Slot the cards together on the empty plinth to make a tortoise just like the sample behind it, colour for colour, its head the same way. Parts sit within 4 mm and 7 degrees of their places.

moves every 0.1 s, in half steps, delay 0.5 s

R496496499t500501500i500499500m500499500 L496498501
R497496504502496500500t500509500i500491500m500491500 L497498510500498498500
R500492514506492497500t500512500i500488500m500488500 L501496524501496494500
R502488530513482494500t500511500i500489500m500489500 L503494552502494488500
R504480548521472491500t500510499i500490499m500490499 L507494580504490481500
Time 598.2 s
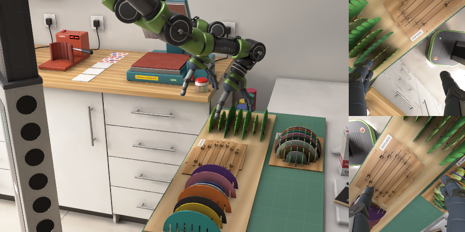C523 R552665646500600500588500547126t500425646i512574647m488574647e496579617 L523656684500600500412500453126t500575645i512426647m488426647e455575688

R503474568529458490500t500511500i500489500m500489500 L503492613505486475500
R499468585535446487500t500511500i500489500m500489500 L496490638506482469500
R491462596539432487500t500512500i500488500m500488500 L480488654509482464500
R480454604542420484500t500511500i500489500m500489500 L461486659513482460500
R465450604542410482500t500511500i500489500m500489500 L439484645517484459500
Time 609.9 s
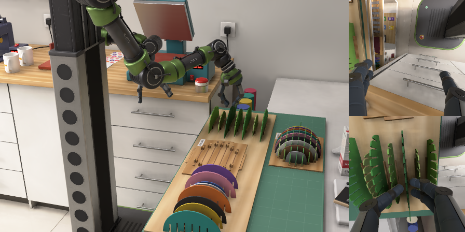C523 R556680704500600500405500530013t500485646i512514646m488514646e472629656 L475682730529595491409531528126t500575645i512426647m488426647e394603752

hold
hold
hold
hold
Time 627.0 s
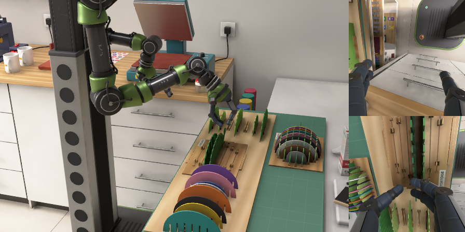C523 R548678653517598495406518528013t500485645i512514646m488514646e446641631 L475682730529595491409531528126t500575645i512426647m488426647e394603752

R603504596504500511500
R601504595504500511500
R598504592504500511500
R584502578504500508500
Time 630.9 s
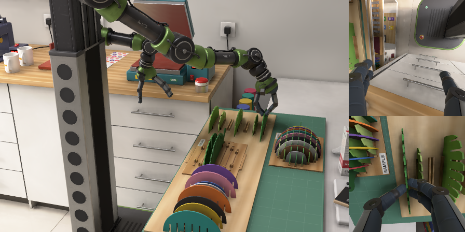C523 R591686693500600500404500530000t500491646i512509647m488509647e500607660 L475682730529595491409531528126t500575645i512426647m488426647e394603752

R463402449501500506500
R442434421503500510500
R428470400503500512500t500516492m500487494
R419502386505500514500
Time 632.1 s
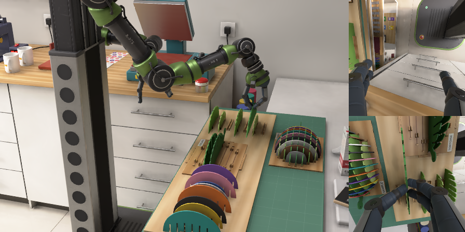C523 R571670665490599503405489529000t500493644i512508646m488508646e480629642 L475682730529595491409531528126t500575645i512426647m488426647e394603752

R417526387504500515500
R430522404503500512500
R444518425
R465512453501500506500
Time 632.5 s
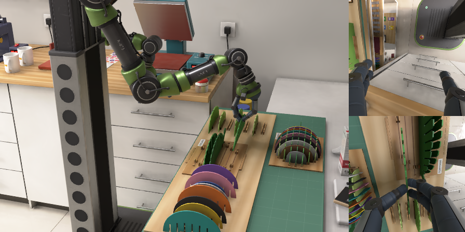C523 R558675647483598506406482529000t500493644i512508646m488508646e468636633 L475682730529595491409531528126t500575645i512426647m488426647e394603752

hold
hold
hold
hold
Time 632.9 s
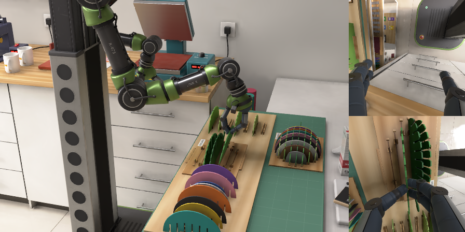C523 R546679631477597508407475529000t500493644i512508646m488508646e459639628 L475682730529595491409531528126t500575645i512426647m488426647e394603752

hold
R498498499
R501502498
R505506496501500498500
R506512495503498500500
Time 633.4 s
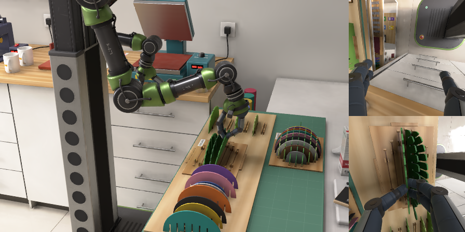C523 R544680628475597508408474529000t500493644i512508646m488508646e457639627 L475682730529595491409531528126t500575645i512426647m488426647e394603752

R505514496
R501516498
R500516500
R494514501
R489510504
R484506505
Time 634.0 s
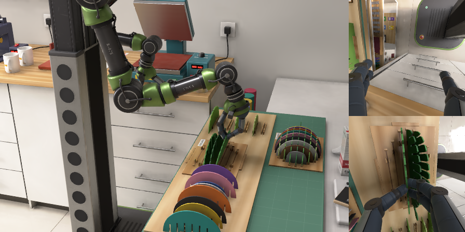C523 R545681628475597508408474528000t500493644i512508646m488508646e458639627 L475682730529595491409531528126t500575645i512426647m488426647e394603752

R484504505
R485502504
hold
R494500501t500515492i500486493m500486493
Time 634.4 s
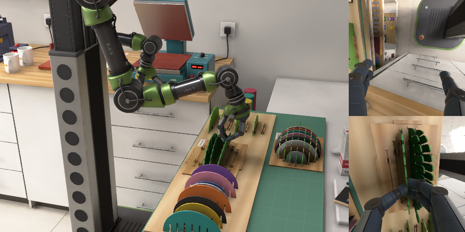C523 R545683628475596509408474528000t500493644i512508646m488508646e457640627 L475682730529595491409531528126t500575645i512426647m488426647e394603752

hold
hold
hold
hold
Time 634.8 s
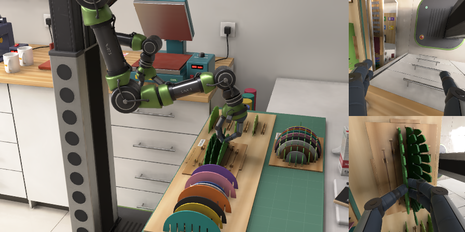C523 R543684628475597508407474528000t500493644i512508646m488508646e455640627 L475682730529595491409531528126t500575645i512426647m488426647e394603752

R499500502
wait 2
Rt500508497i500493497m500493497
R500498500t500501500i500499500m500499500
R500496500t500498500i500501500m500501500
R501492498t500497500i500502500m500503500
R504484498t500496499i500504499m500504499
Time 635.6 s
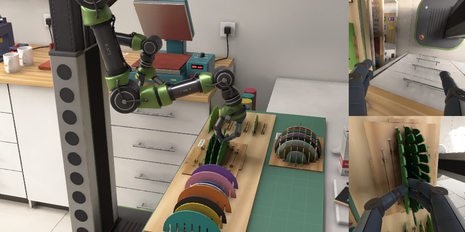C523 R542684629475596508408474528000t500493645i512509646m488508646e455640627 L475682730529595491409531528126t500575645i512426647m488426647e394603752

R506476502
R505472526500500497500
R502474557498500493500t500498500i500502500m500502500
R497482596497500490500t500497501i500501501m500502501
R493492622496500489500i500501501
R489500640497502488500
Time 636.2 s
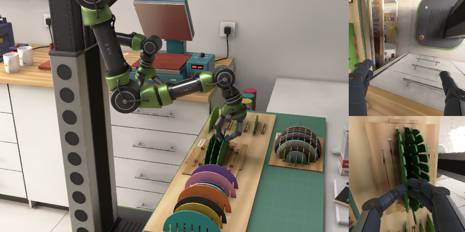C523 R543682629475596509408474528006t500489644i512512646m488512646e456640627 L475682730529595491409531528126t500575645i512426647m488426647e394603752

R490504646497502488500t500498501
R490506648497502488500
R490506648497500488500
R490508648495500486500
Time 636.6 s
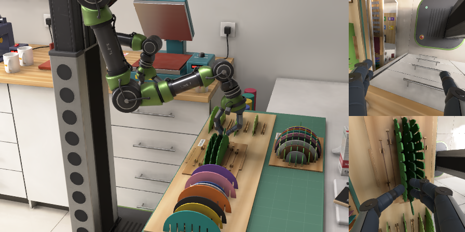C523 R543679640479598507407478528011t500486645i512514646m488514646e455640629 L475682730529595491409531528126t500575645i512426647m488426647e394603752

R489508647495500486500
R489506647495500486500
R489506647498500486500
R490506646498500486500
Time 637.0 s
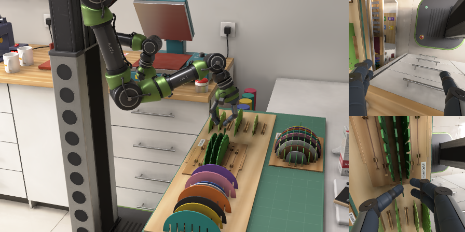C523 R542680663486599505406485529013t500485645i512514647m488514647e455640634 L475682730529595491409531528126t500575645i512426647m488426647e394603752

R491506641497500488500
R491504621498500489500
R493504595499500492500
R495502559
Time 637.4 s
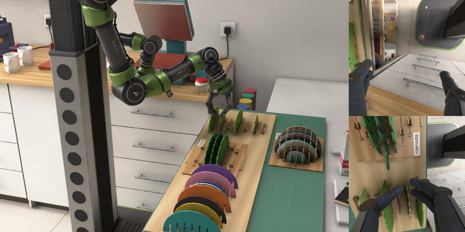C523 R541681686493600502405493530013t500484645i512514647m488514647e458638642 L475682730529595491409531528126t500575645i512426647m488426647e394603752

hold
hold
hold
hold
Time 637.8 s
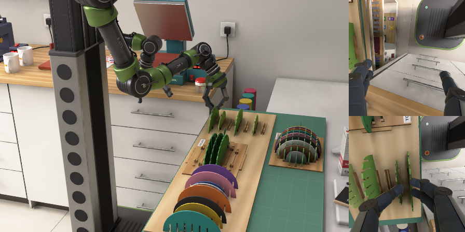C523 R540682706499600500405499530013t500484645i512514647m488514647e461635652 L475682730529595491409531528126t500575645i512426647m488426647e394603752

hold
R498500499
R498506499
R497520498
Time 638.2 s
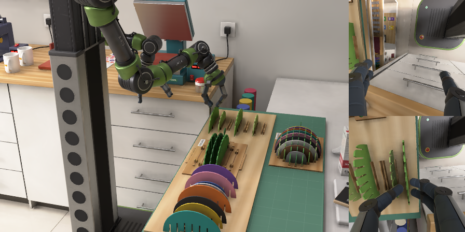C523 R540683710500600500405500530013t500484645i512514647m488514647e462634654 L475682730529595491409531528126t500575645i512426647m488426647e394603752

R496530495
R496534495
R498528496
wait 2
R498502499
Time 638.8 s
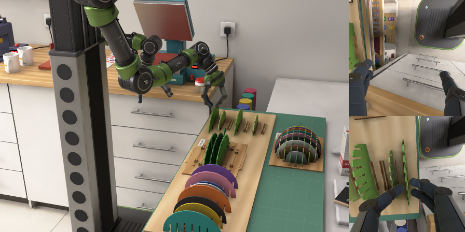C523 R539685710500600500405500530013t500484645i512514647m488514647e462634654 L475682730529595491409531528126t500575645i512426647m488426647e394603752

hold
hold
R501500498t500505500i500495500m500495500
hold
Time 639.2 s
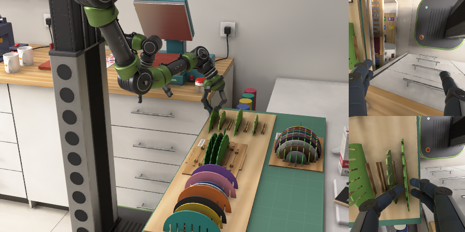C523 R539688710500600500405500530013t500484645i512514647m488514647e462634653 L475682730529595491409531528126t500575645i512426647m488426647e394603752

Rt500505500i500495500m500495500
Rt500505500i500494500m500495500
Rt500505500i500495500m500495500
R500496497t500503500i500498500m500497500
R500486497t500507496i500495497m500495497
R498474493t500514492i500489494m500490494
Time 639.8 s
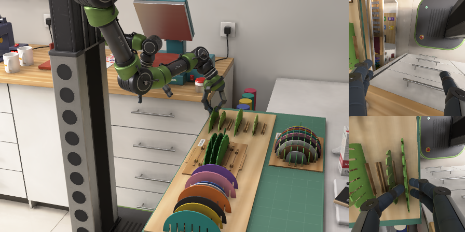C523 R539689710500600500405500530005t500488646i512511647m488511647e462634654 L475682730529595491409531528126t500575645i512426647m488426647e394603752

R492466474498500496500t500518489i500485492m500486492
R483466447498500493500t500517491
R472476414496500489500m500486494
R465486391495500486500
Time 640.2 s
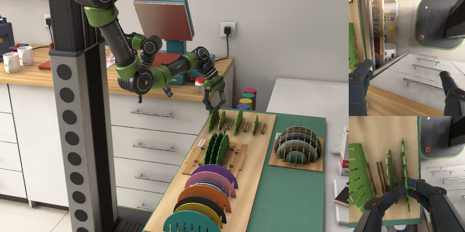C523 R540688710500600500405500530000t500491646i512508648m488508647e462634653 L475682730529595491409531528126t500575645i512426647m488426647e394603752

R460494374494500485500
R459498369495500484500
R458500367495500484500
R459502366495500484500
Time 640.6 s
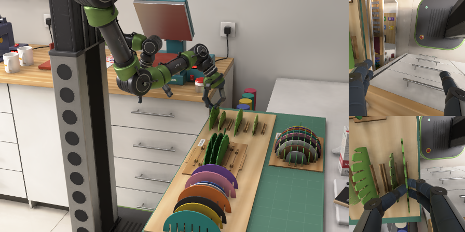C523 R538684705502600499405502530000t500493644i512507646m488507646e458637649 L475682730529595491409531528126t500575645i512426647m488426647e394603752

R459502366495500484500
R459502366495502484500
R458500367493502482500
R458500367492502484500
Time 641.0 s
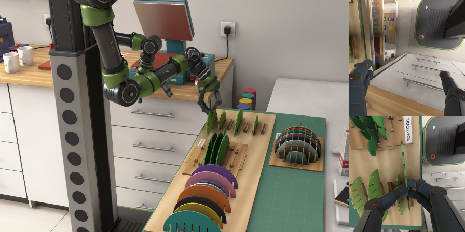C523 R533683686510599497405511530000t500493644i512507646m488507646e444641635 L475682730529595491409531528126t500575645i512426647m488426647e394603752

R456502369492500484500
R460502374494500485500
R464502392495500486500
R473500417496500489500
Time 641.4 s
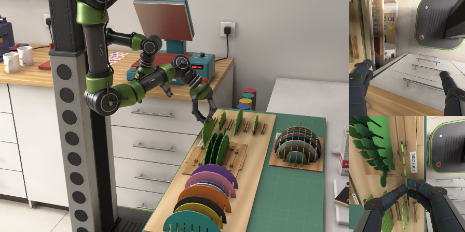C523 R527683665519598495407520529000t500493644i512507646m488507646e428642622 L475682730529595491409531528126t500575645i512426647m488426647e394603752

R483500450
R492500474498500496500
hold
hold
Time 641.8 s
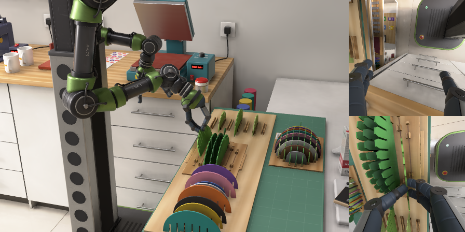C523 R520683645527596492409528529000t500493644i512507646m488507646e411638614 L475682730529595491409531528126t500575645i512426647m488426647e394603752

hold
Rt500515493i500485493m500485493
hold
hold
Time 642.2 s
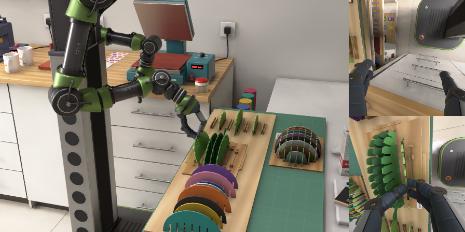C523 R517683637531595490410532528000t500493644i512507646m488507646e405636614 L475681730529595491409531528126t500575645i512426647m488426647e394603752

R503500500
hold
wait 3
R504504501
R507506500
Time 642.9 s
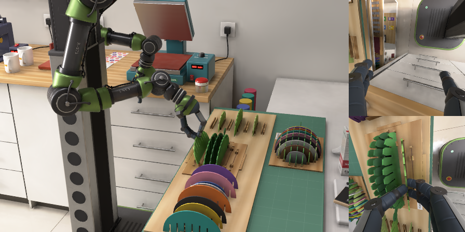C523 R518683637531595490410533528000t500493644i512507646m488507646e405636614 L475681730529595491409531528126t500575645i512426647m488426647e394603752

R507510500500502500500
R506514499
R503516500
R503516500
R511510496
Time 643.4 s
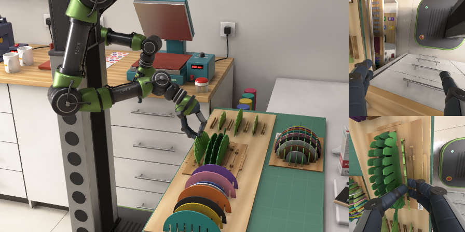C523 R518684637531595490410533528000t500493644i512507646m488507646e405636614 L475681730529595491409531528126t500575645i512426647m488426647e394603752

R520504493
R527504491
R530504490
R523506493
